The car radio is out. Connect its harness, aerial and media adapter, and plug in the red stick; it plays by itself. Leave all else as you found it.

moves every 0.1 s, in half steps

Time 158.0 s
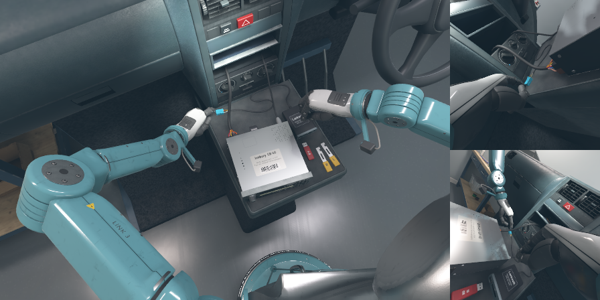C567 R539674345473595516418469549000t514548622i522549625m507550625e636648296 L467704355504596527456526414000t532422595i528390621m505460564e426610282

hold
L497490499
L499482498
L505482502
L511488506
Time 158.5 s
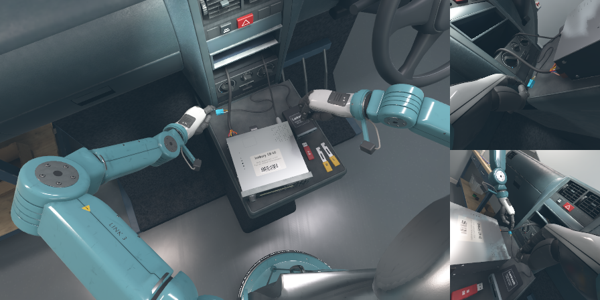C567 R539674345473595516418469549000t514548622i522549625m507550625e636648296 L467701355504596527456526414000t532422595i528390621m505460564e426609281

L517496508
L521502508
L516506506e509508511
L505508502e501512502
L501510497e497512497
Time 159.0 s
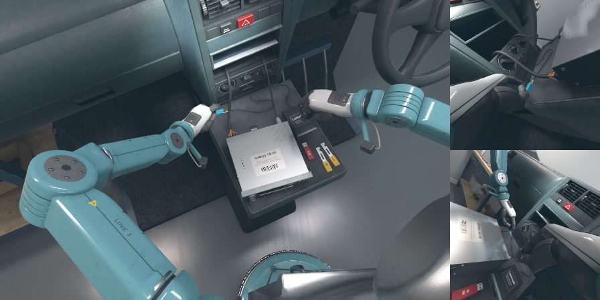C567 R539674345473595516418469549000t514548622i522549625m507550625e636648296 L471702356504596527456526414000t532422595i528390621m505460564e428609284

L500508496
L501504491
L498502486
L497502484
L499502483
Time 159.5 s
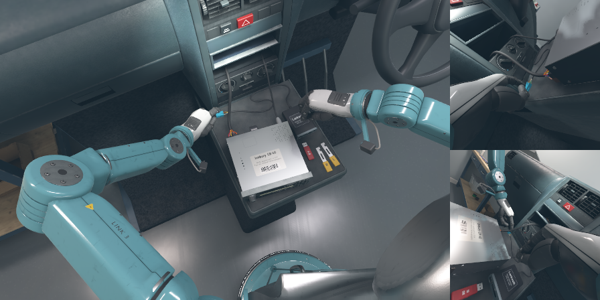C567 R539674345473595516418469549000t514548622i522549625m507550625e636648296 L471703353504596528456527414000t532422595i528389621m505460564e426610282

L499502483i501502501
L498500486
L498500490
Li500503501
Li500503501
